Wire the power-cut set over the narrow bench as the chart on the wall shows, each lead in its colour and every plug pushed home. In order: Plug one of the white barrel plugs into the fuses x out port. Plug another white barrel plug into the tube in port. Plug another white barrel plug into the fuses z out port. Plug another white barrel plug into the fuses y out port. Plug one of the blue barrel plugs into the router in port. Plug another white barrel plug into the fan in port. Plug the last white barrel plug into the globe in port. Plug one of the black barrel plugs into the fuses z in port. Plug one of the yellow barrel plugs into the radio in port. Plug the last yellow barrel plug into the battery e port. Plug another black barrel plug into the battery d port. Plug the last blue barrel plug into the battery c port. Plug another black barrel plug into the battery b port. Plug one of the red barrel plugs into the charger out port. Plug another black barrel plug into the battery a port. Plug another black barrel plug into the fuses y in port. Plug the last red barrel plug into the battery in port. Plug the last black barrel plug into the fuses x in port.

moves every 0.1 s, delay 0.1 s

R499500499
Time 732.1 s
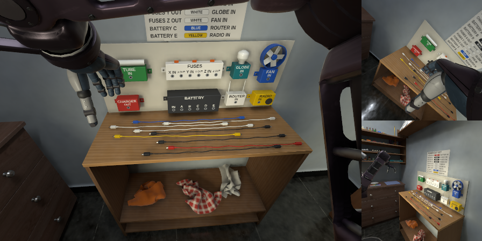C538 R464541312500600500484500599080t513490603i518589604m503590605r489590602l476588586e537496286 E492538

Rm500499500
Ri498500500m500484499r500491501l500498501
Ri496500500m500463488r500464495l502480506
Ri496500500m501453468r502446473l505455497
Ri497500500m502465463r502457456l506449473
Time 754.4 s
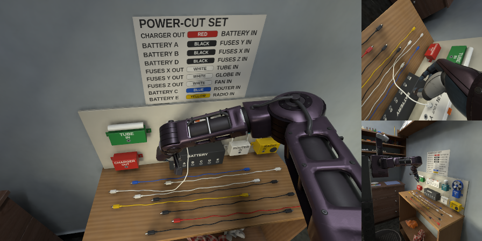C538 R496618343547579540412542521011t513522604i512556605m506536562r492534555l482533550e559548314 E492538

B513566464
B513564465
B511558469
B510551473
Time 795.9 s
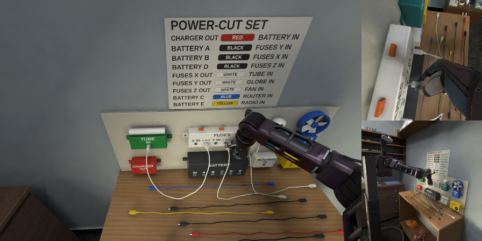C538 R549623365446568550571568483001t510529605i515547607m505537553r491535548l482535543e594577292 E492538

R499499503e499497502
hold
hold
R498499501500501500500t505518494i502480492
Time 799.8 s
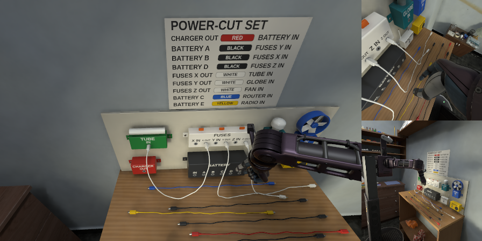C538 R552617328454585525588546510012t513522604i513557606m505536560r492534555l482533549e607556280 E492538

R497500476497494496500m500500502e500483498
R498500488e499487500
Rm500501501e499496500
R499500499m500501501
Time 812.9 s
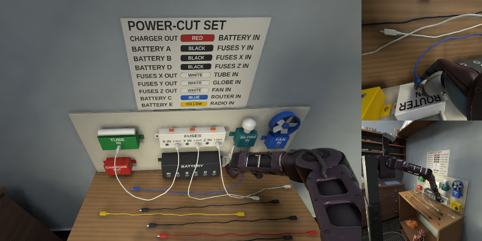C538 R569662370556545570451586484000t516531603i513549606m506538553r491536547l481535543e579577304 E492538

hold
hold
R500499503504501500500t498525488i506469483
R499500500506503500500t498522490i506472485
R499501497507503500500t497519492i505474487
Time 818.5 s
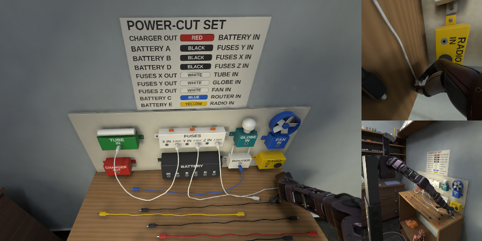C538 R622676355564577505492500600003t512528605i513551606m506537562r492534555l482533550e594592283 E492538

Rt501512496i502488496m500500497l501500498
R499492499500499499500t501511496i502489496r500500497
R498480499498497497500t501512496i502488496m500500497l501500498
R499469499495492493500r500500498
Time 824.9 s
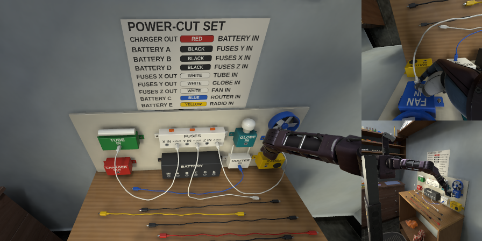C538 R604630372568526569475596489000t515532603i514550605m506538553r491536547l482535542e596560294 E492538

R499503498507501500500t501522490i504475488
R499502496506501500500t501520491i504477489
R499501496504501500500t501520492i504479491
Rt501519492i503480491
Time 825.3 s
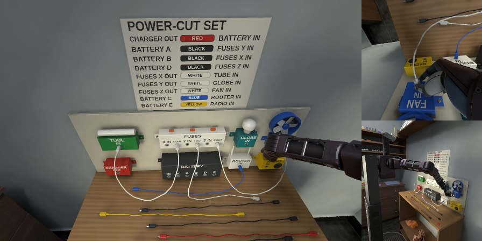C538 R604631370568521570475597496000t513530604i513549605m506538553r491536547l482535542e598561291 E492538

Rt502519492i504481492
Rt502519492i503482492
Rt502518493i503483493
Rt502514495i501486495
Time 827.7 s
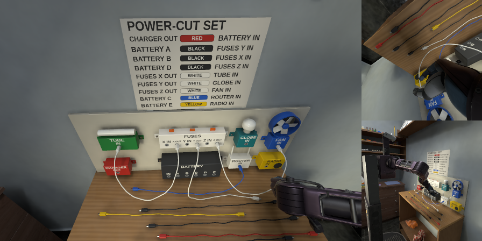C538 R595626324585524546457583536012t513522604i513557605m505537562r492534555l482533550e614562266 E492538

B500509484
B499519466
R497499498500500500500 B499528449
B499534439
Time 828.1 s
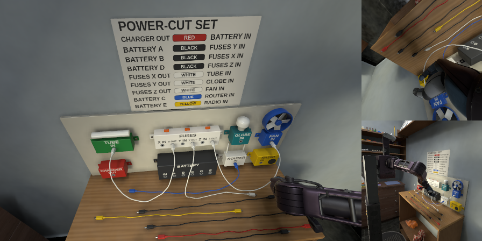C538 R594626324585524546457583535012t513522604i513557605m505537562r492534555l482533550e614562269 E492538

B500534438
B500531444
B500523457
B499514475
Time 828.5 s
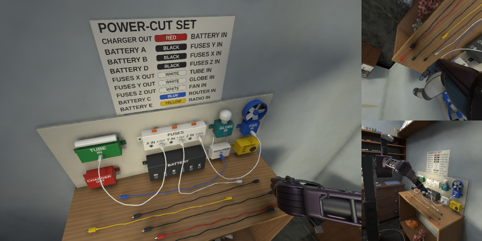C538 R595626324586524546457583536012t513522604i513557605m505537562r492534555l482533550e615562266 E492538

hold
hold
hold
hold
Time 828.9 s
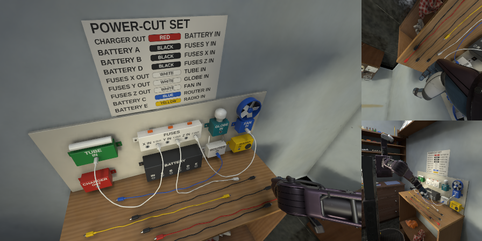C538 R595626324585525546457583535012t513522604i513557605m505537562r492534555l482533550e614562266 E492538

hold
hold
R499499500
hold
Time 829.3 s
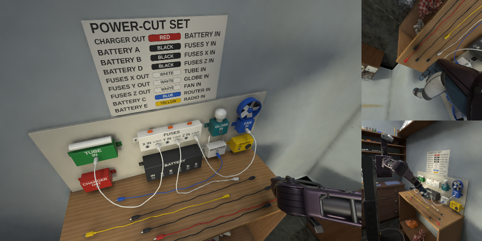C538 R595626324585524546457583535012t513522604i513557605m505537562r492534555l482533550e614562266 E492538

hold
hold
hold
R491507507501501501500
R483516515503504503500
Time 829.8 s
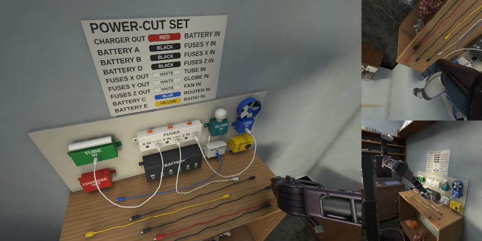C538 R594627325586525546457583536012t513522604i513557605m505537562r492534555l482533550e613562268 E492538

R476524523507509508500
R473527527511514513500
R472527526514517516500
R474524523515518517500
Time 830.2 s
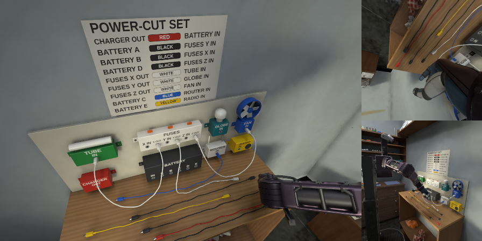C538 R585636333588531536453573551012t513522604i513556605m505537562r492534555l482533550e605568282 E492538

R478522521515517517500
R480522520515518517500
R481523518514518517500
R482523517514517517500
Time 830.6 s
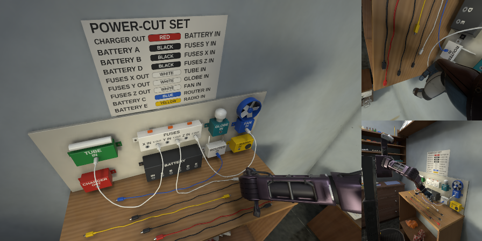C538 R577646341586546521455549575012t513522604i513556605m505537562r492534555l482533550e597576289 E492538

R485525516515517516500
R488527515515518516500e483520508
R490530516515518517500e482521506
R492531519515518517500e481523505
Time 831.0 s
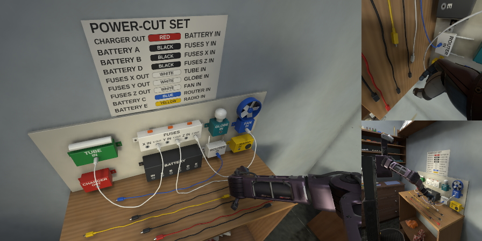C538 R570659348576564510470520593012t513522604i513556605m505537562r492534555l482533550e589585292 E492538

R491526526514516515500e478522506
R490518532512513513500e475518509
R489510532508508508500
R491506526504504504500
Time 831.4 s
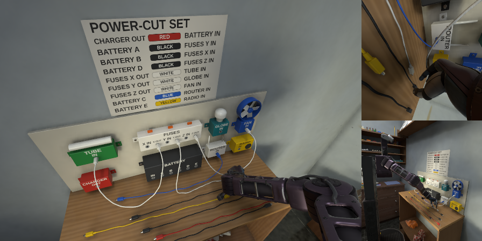C538 R566668360565576507487502599012t513522604i513556605m505537562r492534555l482533550e579592295 E492538

R494502514
R498500505
hold
hold
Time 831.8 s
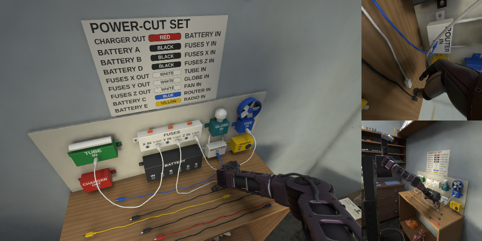C538 R565669364564577507488500599012t513522604i513556605m505537562r492534555l482533550e576593297 E492538

hold
R499508499
R500516499501499500500
R500517498
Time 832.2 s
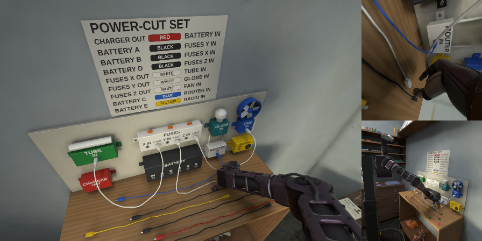C538 R565672364564577508488500599012t513522604i513556605m505537562r492534555l482533550e575595296 E492538

R499512499t500505500i500497500
R499507499
R499504499i500496500
Rt500504500i500496500
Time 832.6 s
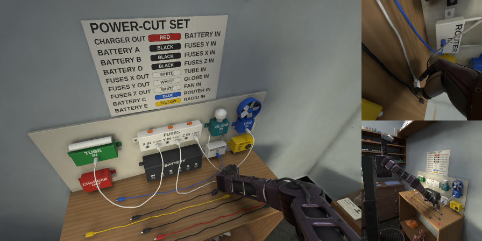C538 R565676363564577508487500599007t513526604i513554605m505537562r492534555l482533550e572598296 E492538

Rt500504500i500496500
Rt500504500i501496500
Rt500504500
Rt500504499i500496499
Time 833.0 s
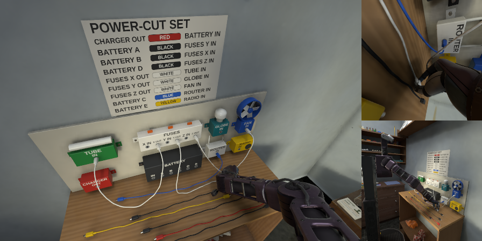C538 R565676363564577509487500599002t513529605i513551606m505537562r492534555l482533550e572598296 E492538

R500493497500499499500t501509497i501491497m500500498r500500498l500500498
R501481493499497498500t501513495i502487495m500500497
R504471484497491496500r500500497l501500498
R508467474495484493500m500500497l501501498e541471490
R508469468494479491500i502488496r500500498
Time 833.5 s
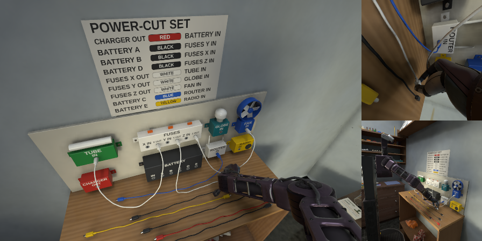C538 R566668359566574512479503598001t513530604i513550605m505537560r492534553l482533548e584591293 E492538

R505471468493477490500m500500497r500500498l500500498
R501472474493477490500
R497470481493476489500m500500497r500500498l500500498
R494469487493476489500
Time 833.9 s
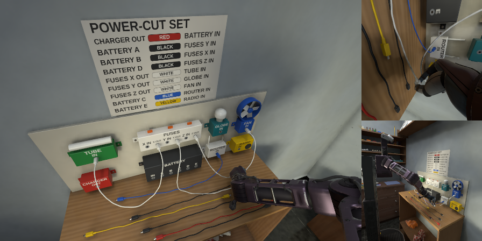C538 R568655348569566530447517583001t513530604i513550605m505537556r492533551l482534545e596580288 E492538

R493469490493476489500m500500498r500500498l500501498
R492470492493477490500m500500498r500501498
R492471494493477490500
R492470496493476489500
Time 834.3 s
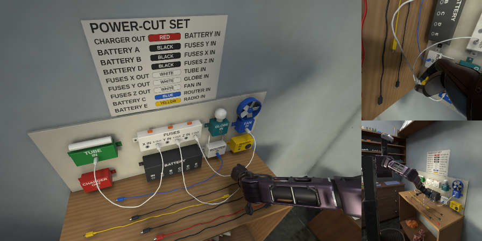C538 R566644346566560545429531563001t513531604i513550605m505537554r492534548l482535544e602572284 E492538

R491470497493476489500e509475494
R490471500493476489500e506475497
R489471504493477490500m500501499r500501499l500500499e504479498
R488473510493477490500
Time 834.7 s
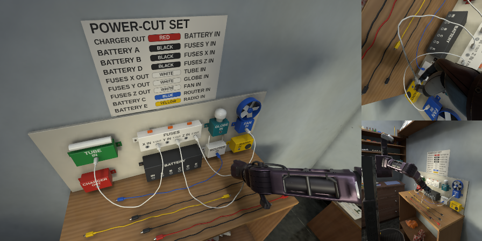C538 R562631346556555562418549530001t513531604i513550605m505538553r492535548l482535543e605562282 E492538

R486475516493476490500
R486481523493476489500
R486486529493476489500
R485492535493477489500
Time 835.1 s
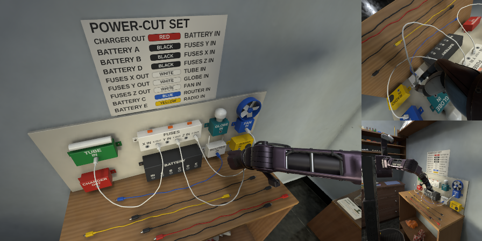C538 R556623353543554572421561502001t513531604i513550605m506538552r492535547l482535543e601555288 E492538

R486496539494479490500
R487499538495483493500
R489501531497490496500e478504521
R491501520e485505513
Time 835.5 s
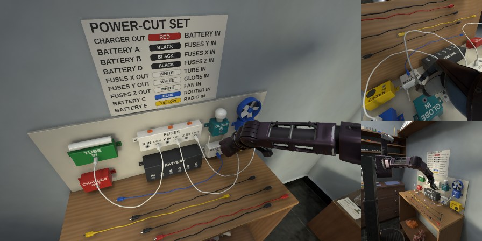C538 R551622368530555578431569477001t513531604i513550605m506538552r492535547l482535543e591552298 E492538

R496501508500499499500e494504505
Re499502501
hold
hold
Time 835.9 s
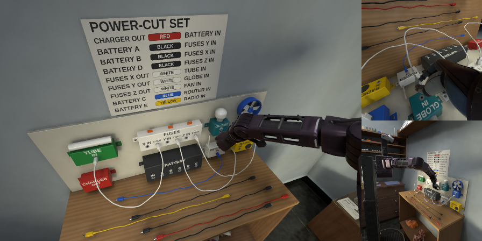C538 R549623372529555578433570475001t513531604i513550605m506538552r492535547l482535543e589554299 E492538

hold
hold
hold
hold
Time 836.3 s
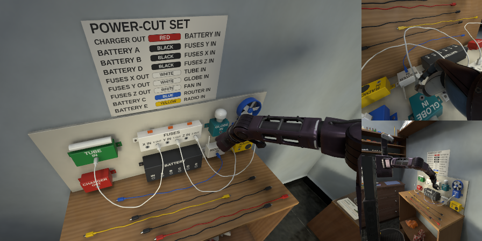C538 R549623372529555578433570476001t513531604i513550605m506538552r492535547l482535543e589554299 E492538

hold
hold
R496500508
R494500517499500500500
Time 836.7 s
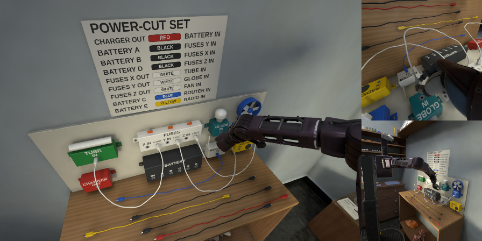C538 R548623374529555578432570476001t513531604i513550605m506538552r492535547l482535543e588554300 E492538

R492500520
R493499517
R495499511
R497498507
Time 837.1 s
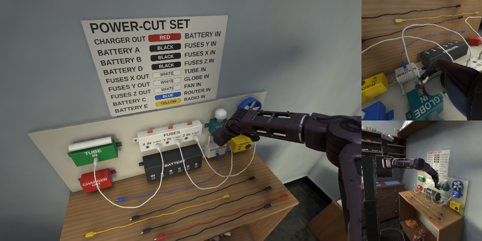C538 R546623380529556577432569475001t513531604i513550605m506538552r492535547l482535543e583555304 E492538

R497499506
R497499506
R497499504
R498499502
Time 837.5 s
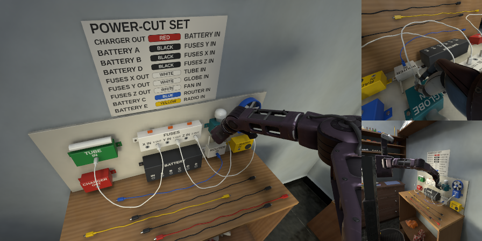C538 R546623383529556577432569475001t513531604i513550605m506538552r492535547l482535543e580556305 E492538

hold
hold
hold
hold
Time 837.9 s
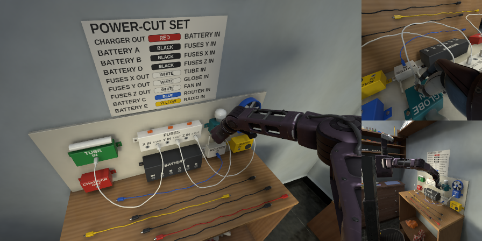C538 R546623383529556577432569475001t513531604i513550605m506538552r492535547l482535543e580556305 E492538

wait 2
Rt500515495i503484494m500499501r499501500
R499498502499499500500t502525489i505474488l500500501
R499497504498498499500t503532483i506468481
R498498505497496499500t503532482
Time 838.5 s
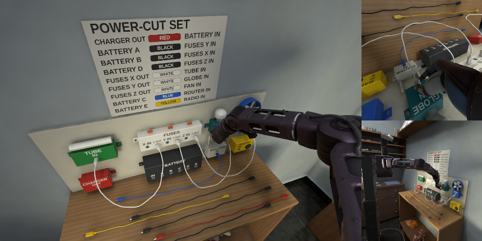C538 R546623383528557577433569474000t514531604i514550605m506537553r491536547l481535543e580556306 E492538

R498498507497496498500i506468480
R498498508497496499500m500501499l500500499
R497498509
R497499509
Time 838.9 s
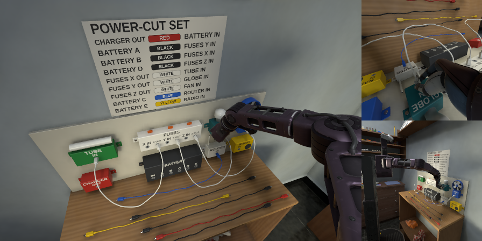C538 R545622384525560576435569467000t514532604i514550605m506538553r491536547l481535543e577557307 E492538

R498499509
R498498509
R498498509t501529484
hold
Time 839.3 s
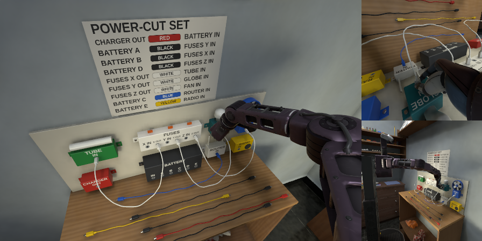C538 R545622386525561575436569466000t515534603i514551606m506538552r491536547l481535543e576557308 E492538

Rt502529483
hold
hold
R499500504503502500500t501525487i505469484
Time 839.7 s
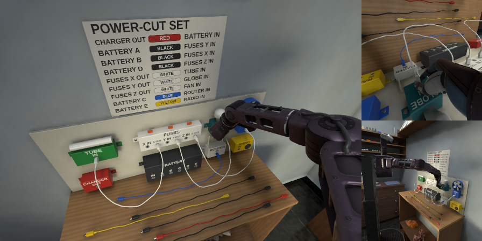C538 R545622386525561575436569466000t516534603i514552606m506538552r491536547l481535543e576557308 E492538

R499502500505504501500t500522489i505472486
R499503497505505501500t499520491i504474488
R499503496504504501500t500519491i504476489
R499502497503502501500t501519492i504478491
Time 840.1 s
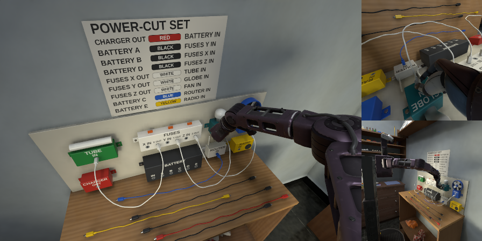C538 R545623384529557577433570474000t514532604i513550605m506538552r491536547l481535543e579556306 E492538

R499501498t502519492i504480492
Rt501519492i503481492
Rt502518492
Ri503482493
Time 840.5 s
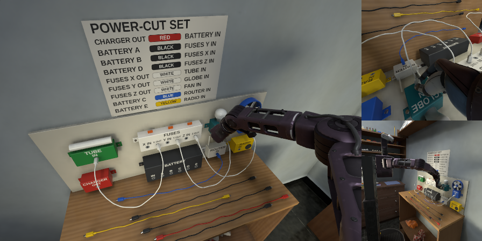C538 R545623384529556578432569475000t514531604i520549606m506538552r491536547l481535543e580556305 E492538

hold
Rt502518493
Rt501512496i497487495
Rt501503499i500497499
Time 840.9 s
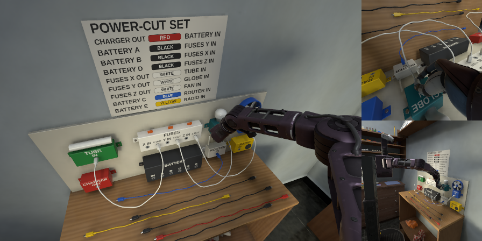C538 R545623384529556578432569475001t514531604i516550606m506538552r491536547l481535543e580556305 E492538

Rt500498500i501501500
Rt501497500i503503500
R499498495t501494500i502506500m500500501r500500501l500500501
R497492485500501501500t500493500i498506500m500499504r500498503l501499503
